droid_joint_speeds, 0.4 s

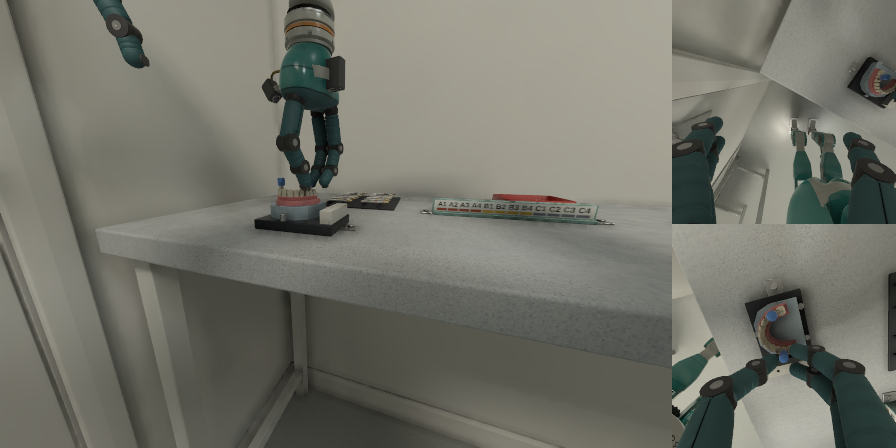R joints 132 45 -86 91 108 -86 111, 503 -10 72, 0 1 -100, 80 -60 0, 12, tips 0 -15 146, 12 14 146, -12 13 146. L joints 162 -17 111 107 62 99 -146, 452 231 192, 0 0 -100, 0 -100 0, 126, tips 0 75 145, 12 -74 147, -12 -74 147. Torso joints 371. Base. Camera 186 -10 83, 96 -10 -24, -11 -99 0

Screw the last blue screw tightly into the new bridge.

[-0.15, -0.02, 0.21, -0.04, -0.13, -0.14, -2.20, 0.89, 0.000, -0.003, 0.000, 0.000, 0.000, 0.000, 0.000, 0.000, 0.000, 0.00, 0.00, 0.00, 0.00, 0.00, 0.00, 0.00, 0.00, 0.000, 0.000, 0.000, 0.000, 0.000, 0.000, 0.000, 0.000, 0.000, 0.000, 0.000, 0.000, 0.000]
